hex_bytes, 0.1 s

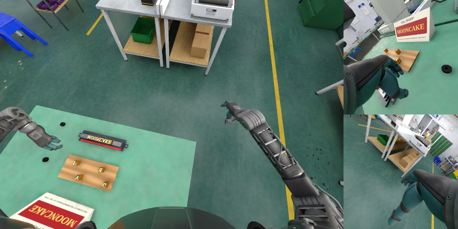R 330 666 263, 0 100 0, 0 0 100, 96, tips 15 -12 123, 21 106 124, 4 106 125, -13 107 122. L -673 683 89, 0 100 -1, -68 0 73, 44, tips 15 -17 124, 24 -76 126, 6 -77 125, -10 -41 66. Camera 1566, 0 93 36, 100 0 0

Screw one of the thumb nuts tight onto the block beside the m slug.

80080080080080080000080080080080080080080080080080080080094C7CA80A7F68089DE8A6800800800800800800800800800800800800
